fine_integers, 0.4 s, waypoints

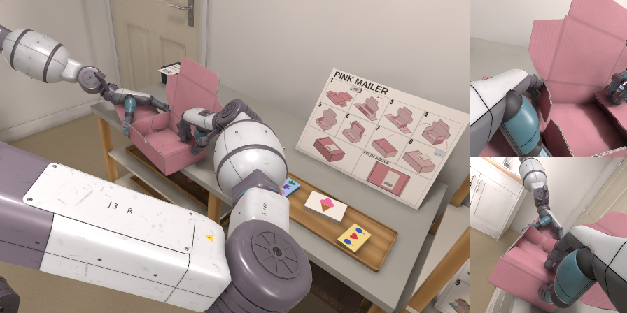R 690 -81 75, 5 34 -94, 16 93 34, 36, tips 21 30 153, 29 84 154, 5 88 154. L 707 130 31, -12 -76 -64, -99 16 0, 119, tips 21 31 142, 29 -142 145, 6 -142 146. Base. Camera 135 -665 641, 64 47 -60, 64 -76 9
69049,-8056,7511,2643,30617,5379,3554,2124,2980,15274,2942,8388,15350,536,8760,15383,70658,12970,3108,15419,-18092,7206,11900,2100,3091,14202,2949,-14248,14512,600,-14219,14573,0,0,0

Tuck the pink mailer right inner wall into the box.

69056,-7991,7502,2654,30616,5378,2081,2213,3458,15191,2943,8344,15339,540,8562,15384,70602,12851,3038,15423,-18089,7203,11900,2188,1802,14690,2965,-12932,15146,602,-13466,15023,-1,0,0
